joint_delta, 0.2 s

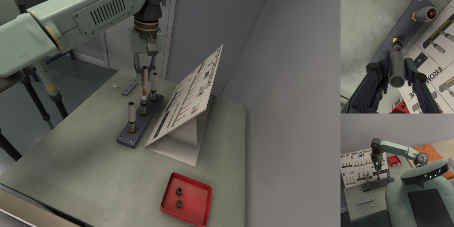R joints 29 113 -69 98 -63 106 120, 630 197 209, 0 0 -100, 67 74 0, 24. Torso joints 619. Base. Camera 899 -192 526, -26 65 -71, 86 49 14

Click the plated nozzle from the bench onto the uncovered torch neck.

R504490490517491487505477 B500500500
